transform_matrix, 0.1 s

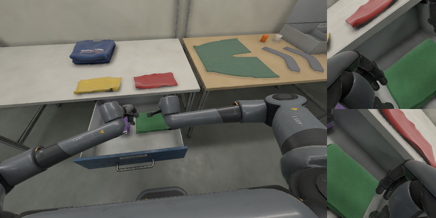R 523 -48 795, -6 -9 -99, 99 10 -7, 32, tips 17 23 124, 26 71 125, 6 71 125, -15 70 121. L 511 126 793, -7 -12 -99, -100 4 7, 32, tips 17 -22 123, 26 -71 125, 6 -71 124, -15 -71 121. Base. Head -5 52. Camera 125 -6 1366, 61 -5 -79, -9 -100 0
right matrix: -0.105 0.993 -0.058 0.523 0.991 0.100 -0.085 -0.048 -0.079 -0.066 -0.995 0.795; gripper: 0.032; thumb: 0.017 0.023 0.124; index: 0.026 0.071 0.125; middle: 0.006 0.071 0.125; ring: -0.015 0.070 0.121
left matrix: -0.028 -0.997 -0.070 0.511 -0.992 0.036 -0.119 0.126 0.121 0.066 -0.990 0.793; gripper: 0.032; thumb: 0.017 -0.022 0.123; index: 0.026 -0.071 0.125; middle: 0.006 -0.071 0.124; ring: -0.015 -0.071 0.121
base: 0.000 0.000 0.000
head: -0.086 0.908

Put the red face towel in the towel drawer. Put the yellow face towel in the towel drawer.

right matrix: -0.122 0.991 -0.047 0.524 0.990 0.118 -0.074 -0.046 -0.068 -0.055 -0.996 0.806; gripper: 0.043; thumb: 0.017 0.015 0.124; index: 0.027 0.079 0.125; middle: 0.006 0.079 0.125; ring: -0.016 0.079 0.121
left matrix: -0.046 -0.997 -0.067 0.512 -0.992 0.054 -0.114 0.128 0.117 0.061 -0.991 0.803; gripper: 0.045; thumb: 0.017 -0.014 0.123; index: 0.027 -0.079 0.125; middle: 0.006 -0.080 0.124; ring: -0.016 -0.080 0.121
